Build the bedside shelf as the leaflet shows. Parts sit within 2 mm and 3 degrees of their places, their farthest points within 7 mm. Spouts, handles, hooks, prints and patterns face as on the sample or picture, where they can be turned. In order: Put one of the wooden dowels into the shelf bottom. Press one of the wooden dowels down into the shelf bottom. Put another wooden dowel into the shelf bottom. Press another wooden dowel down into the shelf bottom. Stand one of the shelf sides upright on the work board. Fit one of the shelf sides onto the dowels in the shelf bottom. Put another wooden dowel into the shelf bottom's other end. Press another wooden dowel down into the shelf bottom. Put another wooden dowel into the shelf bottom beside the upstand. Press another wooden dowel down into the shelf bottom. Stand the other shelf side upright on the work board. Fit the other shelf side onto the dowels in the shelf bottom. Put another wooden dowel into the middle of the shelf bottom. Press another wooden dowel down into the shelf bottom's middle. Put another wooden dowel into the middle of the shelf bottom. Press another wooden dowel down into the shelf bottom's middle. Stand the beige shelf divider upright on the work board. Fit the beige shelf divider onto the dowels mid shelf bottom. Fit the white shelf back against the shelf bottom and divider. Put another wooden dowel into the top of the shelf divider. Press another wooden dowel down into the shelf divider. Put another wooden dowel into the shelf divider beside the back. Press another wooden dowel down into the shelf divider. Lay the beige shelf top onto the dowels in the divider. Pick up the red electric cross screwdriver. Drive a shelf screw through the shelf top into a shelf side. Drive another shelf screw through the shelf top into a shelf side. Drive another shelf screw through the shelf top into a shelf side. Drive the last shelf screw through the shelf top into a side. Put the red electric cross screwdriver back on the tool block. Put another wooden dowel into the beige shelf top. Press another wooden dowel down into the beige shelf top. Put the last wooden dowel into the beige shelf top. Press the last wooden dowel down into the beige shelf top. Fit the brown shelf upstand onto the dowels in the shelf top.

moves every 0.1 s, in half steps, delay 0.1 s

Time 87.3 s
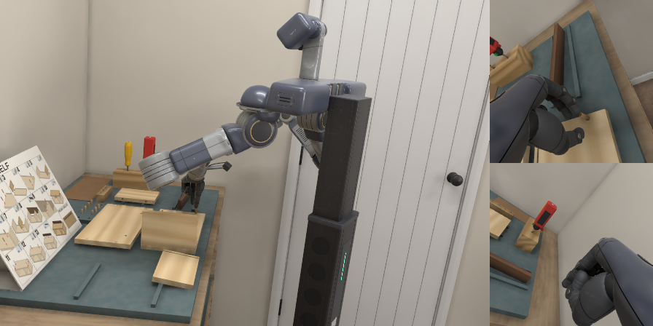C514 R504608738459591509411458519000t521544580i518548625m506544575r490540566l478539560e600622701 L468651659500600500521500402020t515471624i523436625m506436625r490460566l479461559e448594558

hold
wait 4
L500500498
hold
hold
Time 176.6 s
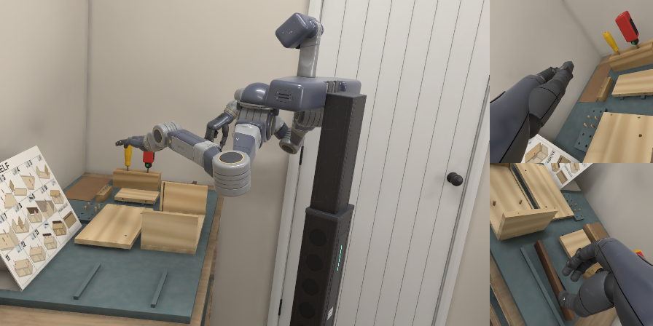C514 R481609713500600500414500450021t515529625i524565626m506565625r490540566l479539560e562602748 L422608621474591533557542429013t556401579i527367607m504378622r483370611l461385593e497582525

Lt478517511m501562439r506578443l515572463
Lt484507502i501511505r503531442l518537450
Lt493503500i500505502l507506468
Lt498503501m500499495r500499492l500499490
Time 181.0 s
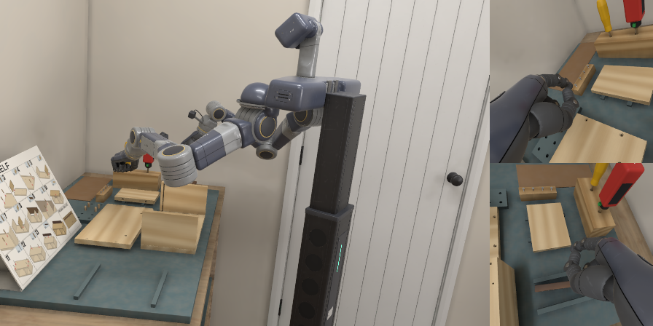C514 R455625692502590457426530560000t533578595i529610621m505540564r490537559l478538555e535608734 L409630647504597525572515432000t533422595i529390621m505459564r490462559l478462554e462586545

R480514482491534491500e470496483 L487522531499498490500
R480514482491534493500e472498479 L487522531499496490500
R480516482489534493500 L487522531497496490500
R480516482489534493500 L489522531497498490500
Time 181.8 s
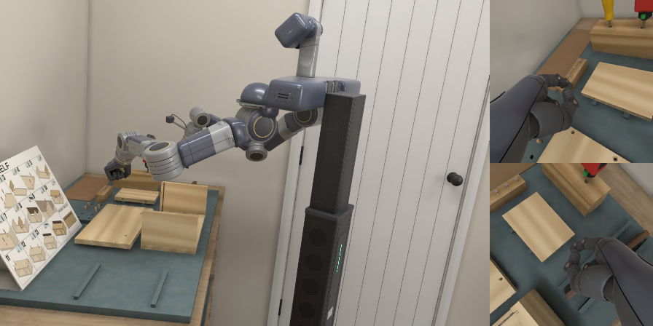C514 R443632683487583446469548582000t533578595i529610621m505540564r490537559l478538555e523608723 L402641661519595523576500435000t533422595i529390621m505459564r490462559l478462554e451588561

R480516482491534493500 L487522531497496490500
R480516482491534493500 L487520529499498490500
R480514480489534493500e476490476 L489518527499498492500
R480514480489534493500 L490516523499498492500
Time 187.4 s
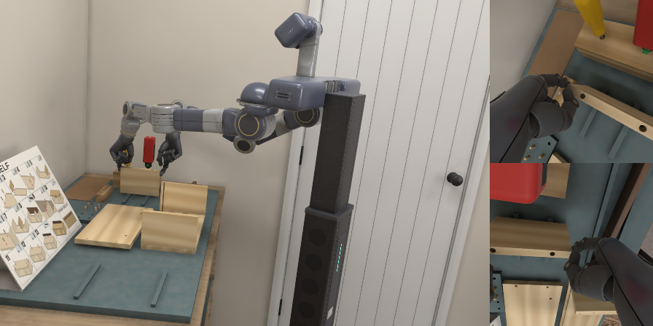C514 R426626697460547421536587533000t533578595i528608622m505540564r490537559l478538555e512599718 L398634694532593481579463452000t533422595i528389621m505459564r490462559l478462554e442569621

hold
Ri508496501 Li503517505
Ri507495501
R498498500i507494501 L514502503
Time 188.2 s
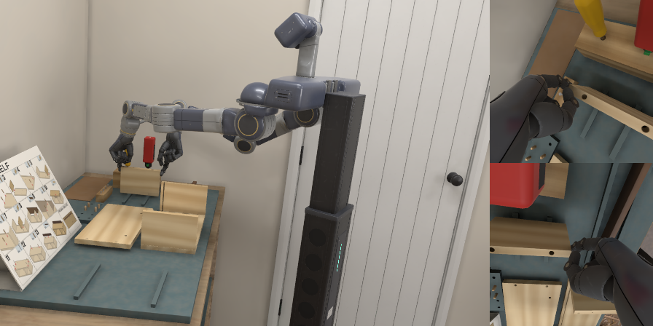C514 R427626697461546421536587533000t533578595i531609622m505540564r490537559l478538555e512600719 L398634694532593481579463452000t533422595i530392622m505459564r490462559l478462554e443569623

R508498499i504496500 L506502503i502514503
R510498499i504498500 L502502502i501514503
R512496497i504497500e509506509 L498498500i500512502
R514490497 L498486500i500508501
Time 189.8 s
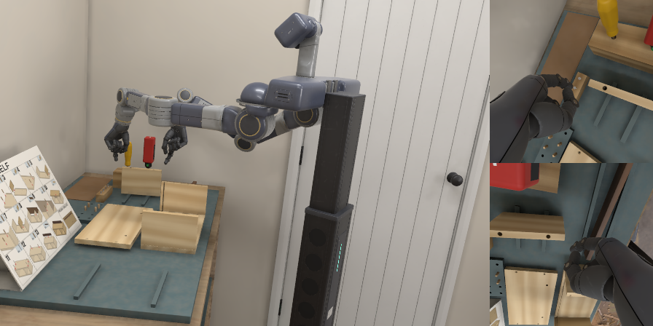C514 R431614697460546420534588534000t533578595i529610621m505540564r490537559l478538555e513598721 L395622687533592480578462450000t533422595i529391621m505459564r490462559l478462554e440563617

hold
hold
hold
hold
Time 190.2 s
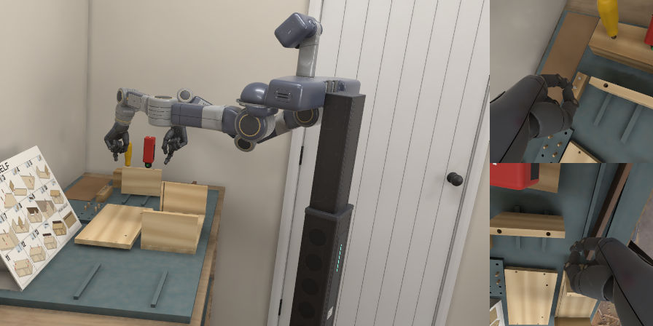C514 R431614697460546420534588534000t533578595i529610621m505540564r490537559l478538555e513598721 L395622687533592480578462450000t533422595i529391621m505459564r490462559l478462554e440563617

Lt499503504m500501502
Lt498520519i498501501m500503515
Lt493547530i496506503m500484546r500499503l501500501
Lt489569526i496505503m500456557l501499503
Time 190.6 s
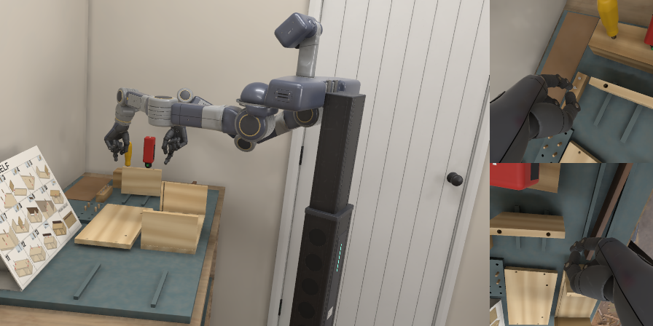C514 R431614697460546420534588534000t533578595i529610621m505540564r490537559l478538555e513598721 L395622687533592480578462450000t532432606i528391622m505462573r490462559l478462554e440563617

Lt487564513i497506503m501435544r500498506
Lt488544501i498503502m501448518l500499504
Lt492525496i499499500
Lt496513497m500490499l501500502
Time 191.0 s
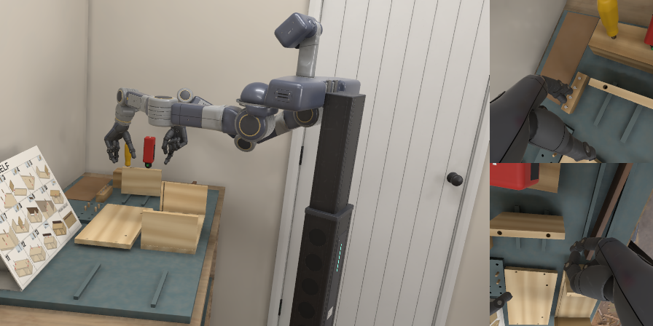C514 R431614697460546420534588534000t533578595i529610621m505540564r490537559l478538555e513598721 L395622687533592480578462450089t518502626i524397625m506400626r490461565l478462558e440563617

Lr500499501l501499501
hold
Lt500490501i500507501m500506500
L506498501500504502500t500485501i500512501m500511500
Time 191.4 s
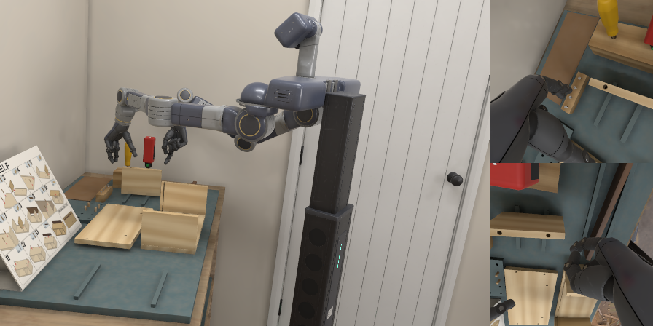C514 R431614697460546420534588534000t533578595i529610621m505540564r490537559l478538555e513598721 L395622687533592480578462450096t515511623i524395624m506394626r490460566l479461560e440563617

L510498505504508502500t500486501i500513501m500511500
L511498509506514505500t500489500i500511500m500511500
L515498512508522505500t500488500i500511500m500511500
L520498516510528505500t500488500i500510500m500512500
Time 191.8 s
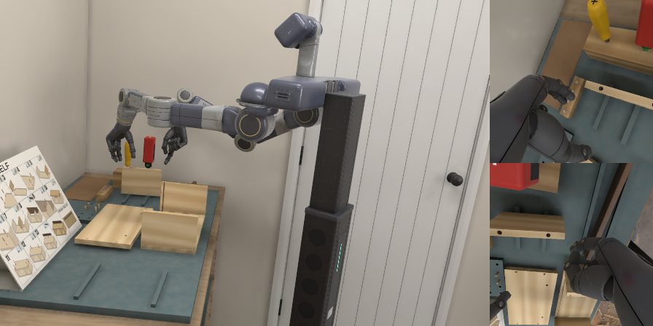C514 R431614697460546420534588534000t533578595i529610621m505540564r490537559l478538555e513598721 L396622689529594480574465443070t515494625i523411626m506408626r490459566l479461560e440563615

L522498518511530507500t500489500i500510500m500512500
L522498520513532507500t500491500i500511500m500512500
L520498518511532507500t500498499i500502499m500502499
L522498518511532507500t501481496i499510498m500509497r500500498l500500498e499510492
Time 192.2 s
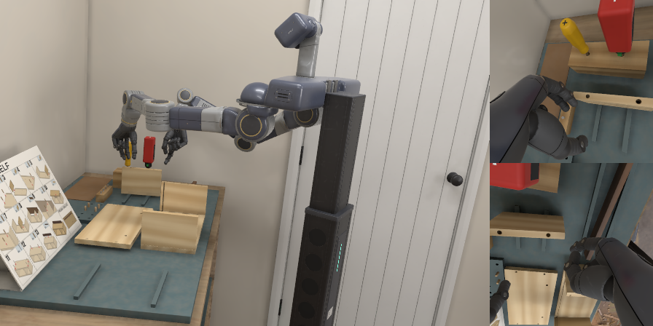C514 R431614697460546420534588534000t533578595i529610621m505540564r490537559l478538555e513598721 L400622693520597483560474424042t515481625i523424626m506423626r490459566l479461560e439565611

L522498518513532507500t500498500i500503500m500504500r500501500l500501500e499512490
L522500518514530505500t501485497i500510499m500510498r500500499l500500499e498512496
L520504520512530505500t499507502i501499501m500499502r500500501l500500501e502518502
L520512518511532507500m500499501e502526504
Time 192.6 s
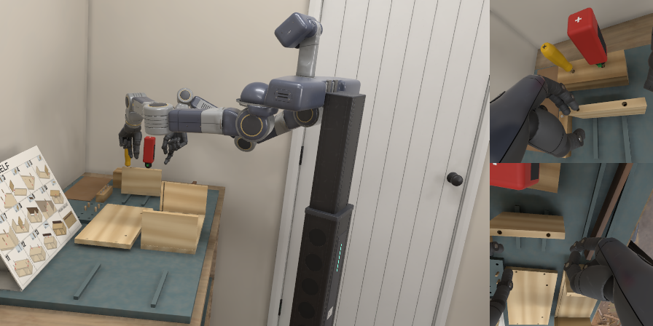C514 R431614697460546420534588534000t533578595i529610622m505540564r490537559l478538555e513598721 L404622698511599488541484410025t516470623i523431625m506430624r490460565l478461559e439568609

L522518518511532507500
L520528518511532507500t500504500
L520534518511530507500
L518532516512526505500
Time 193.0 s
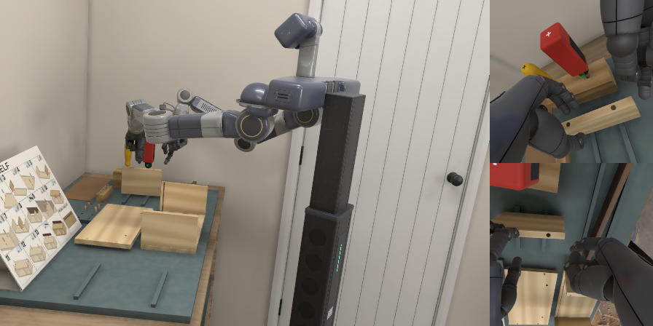C514 R431614697460546420534588534000t533578595i529610622m505540564r490537559l478538555e513598721 L407627703503600494519494402036t515478625i524428626m506428625r490460566l478461559e439574608

L515526512508520505500
L509516507506512503500
L508508503504508500500
hold
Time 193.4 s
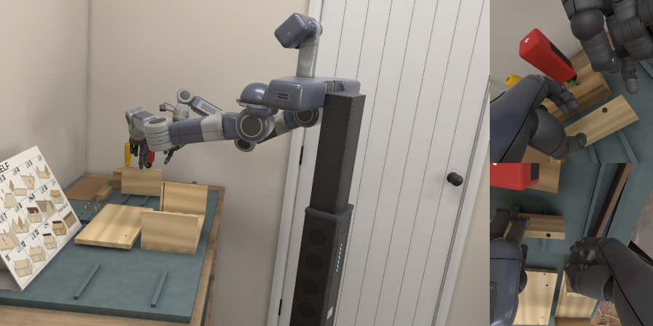C514 R431614697460546420534588534000t533578595i529610622m505540564r490537559l478538555e513598721 L409633705500600500506500400036t515479624i524428626m506428625r490460566l478461559e441580609

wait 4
L502498498
hold
hold
L502506498t500495500i500506500m500505500
L502514496500500502500
L502526496t500495500i500506500m500505500
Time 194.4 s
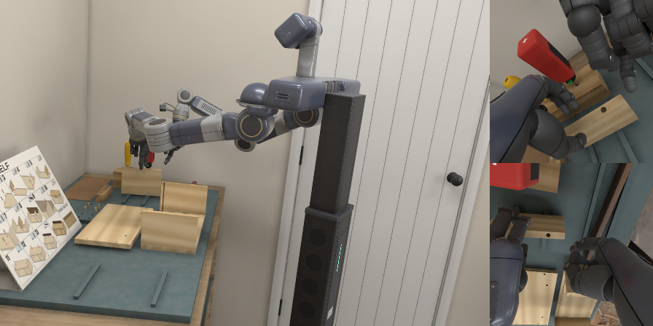C514 R431614697460546420534588534000t533578595i529610621m505540564r490537559l478538555e513598721 L409633705500600500505500400034t515478624i524429626m506429625r490460566l478461559e441581609

L502532496t500496500i500506500m500505500
L502528498t500496500i500506500m500505500e505510509
L502518498i500506500m500505500e501500508
L504508498t500496500i500506500m500505500e501502506
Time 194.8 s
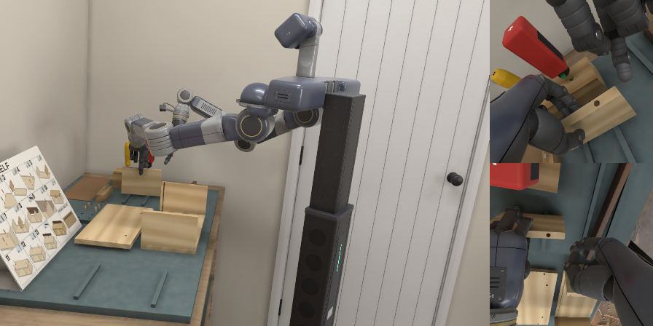C514 R431614697460546420534588534000t533578595i529610622m505540564r490537559l478538555e513598721 L409639705500600500505500400021t515472624i524437626m506436625r490460566l478461559e442583609

Lt500496500i500506500m500505500
Lt500496500i500507500m500505500
L502498498t500501500i500502499m500505500
Lm500506500
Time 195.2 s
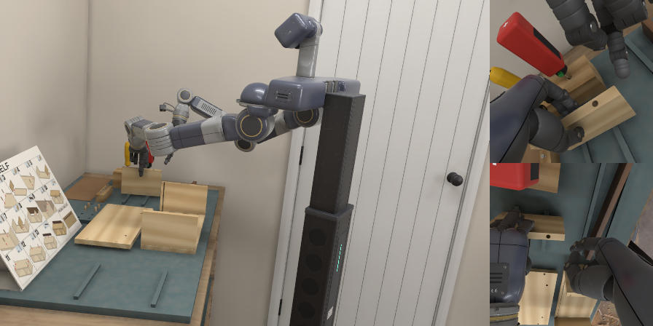C514 R431614697460546420534588534000t533578595i529610622m505540564r490537559l478538555e513598721 L409641705500600500505500400013t515470625i524443627m506441626r490460566l478461559e442584609

Lt501492498i499506498m500502498
Lt501483496i498508498m500503497r500500497l501500497
Lt502478493i498511497m500505496
R504498500502498502500 Lt502480494i497511496m500507497r500500497
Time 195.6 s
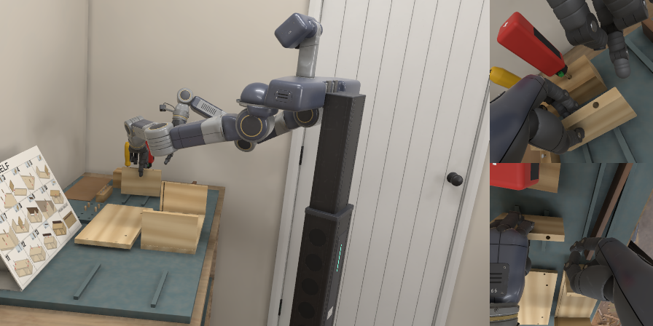C514 R431614697460546420534588534000t533578595i529610622m505540564r490537559l478538555e513598721 L409641705500600500505500400011t515470625i524444626m506443625r490460565l478461559e442584609

R508498503506494505500 L504494498r500500497l501499498
R514496505511490507500 L504490498l501499498
R517494508515484510500 L502484500m499508496r500500497l500499498
R523494510519480512500 L502476498
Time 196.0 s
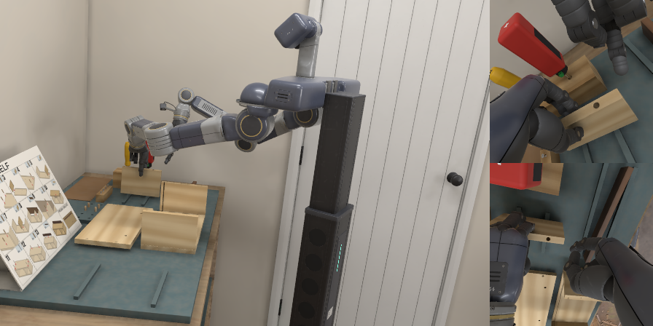C514 R432614698462548421529587539000t533578595i529610622m505540564r490537559l478538555e514599722 L409640705500600500505500400010t515469624i524444626m507443625r490460561l479460555e442583609

R525494513523478514500 L504468498r500499497l500500498
R527496513525476515500 L507458495
R527494513525476515500 L509450489i498512495r500499497l500499498
R525494511523476514500 L512442485
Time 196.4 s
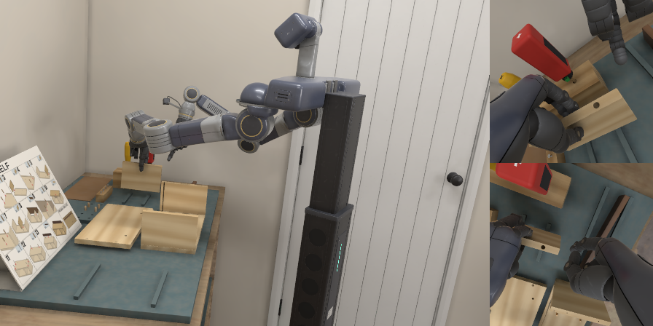C514 R437613701470557424513582556000t533578595i529610622m505540564r490537559l478538555e517600725 L410634704500600500505500400010t515469624i524444626m506443625r490459559l479460553e441581607

R525494511523476514500 L514436481e490468483
R527494511525476515500 L516430478500502500500i497511496r499499499l500499499e490464477
R527494511525476515500 L519428474e490462477
R525494511523476514500e526504521 L521428472
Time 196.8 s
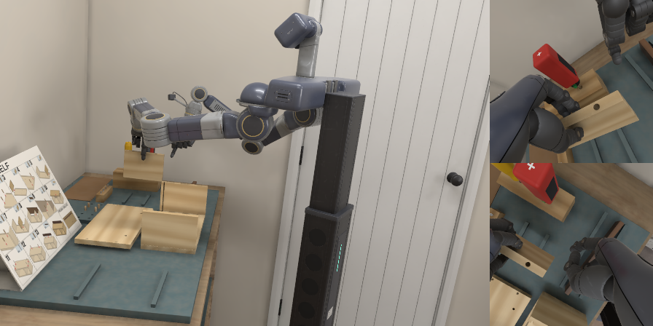C514 R442612704476567430493571570000t533578595i529610622m505540564r490537559l478538555e521602728 L412621701499600500504500400010t514469625i525445626m506443625r490458557l478459552e439574602

R525494511523476514500e528504521 L523434470
R527494511523476514500 L525444466498502500500
R527496511522476516500 L530454459
R527494511522476516500 L535466451500502500500t504481494m500507497r500499499
